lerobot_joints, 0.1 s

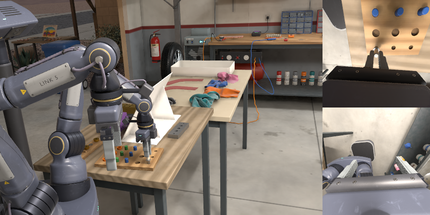R joints 18 -6 23 78 -18 109 0, 320 -306 378, 0 0 -100, 0 -100 0, 110. L joints -24 14 -38 117 -15 48 154, 366 299 66, 0 0 -100, 38 92 0, 13. Torso joints 509. Base. Camera 432 -1011 723, 0 94 -33, 100 -3 -6
{"right_j1.pos": 17.6, "right_j2.pos": -6.1, "right_j3.pos": 23.4, "right_j4.pos": 77.7, "right_j5.pos": -18.5, "right_j6.pos": 109.0, "right_j7.pos": -0.3, "right_grip.pos": 100, "left_j1.pos": -23.7, "left_j2.pos": 14.3, "left_j3.pos": -38.2, "left_j4.pos": 117.0, "left_j5.pos": -14.8, "left_j6.pos": 48.1, "left_j7.pos": 153.9, "left_grip.pos": 11, "t1.pos": 508.9, "forward.pos": 0.0, "left.pos": 0.0, "turn_left.pos": 0.0}

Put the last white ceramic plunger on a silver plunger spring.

{"right_j1.pos": 17.6, "right_j2.pos": -6.1, "right_j3.pos": 23.4, "right_j4.pos": 77.7, "right_j5.pos": -18.5, "right_j6.pos": 109.0, "right_j7.pos": -0.3, "right_grip.pos": 100, "left_j1.pos": -25.1, "left_j2.pos": 11.9, "left_j3.pos": -38.5, "left_j4.pos": 116.2, "left_j5.pos": -16.0, "left_j6.pos": 51.2, "left_j7.pos": 154.8, "left_grip.pos": 0, "t1.pos": 508.9, "forward.pos": 0.0, "left.pos": 0.0, "turn_left.pos": 0.0}
